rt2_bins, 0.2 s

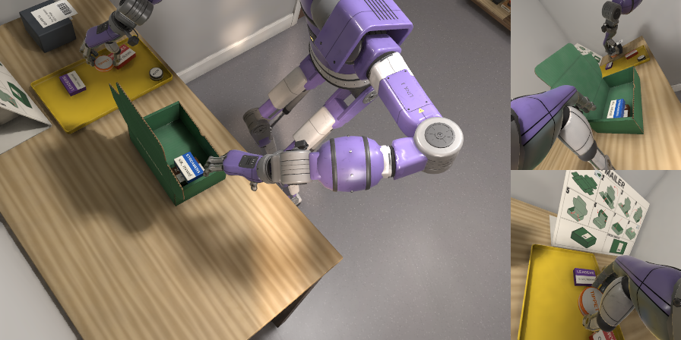R 592 -216 95, 0 0 -100, 91 -42 0, 47, tips 15 16 124, 22 78 125, 4 78 125, -13 72 121. L 430 291 153, 11 -13 -99, -65 74 -17, 96, tips 15 13 123, 21 -102 125, 4 -107 125, -13 -107 122. Base. Camera 758 765 1201, -32 -39 -87, -88 45 13

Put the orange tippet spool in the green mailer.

0 112 159 136 128 127 133 170 128 128 128 128 128 128 128 128 128 128 128 128 128 128 128 128 128 128 0 128 128 128 128 128 128 128 128 128 128 128 128 128 128 128
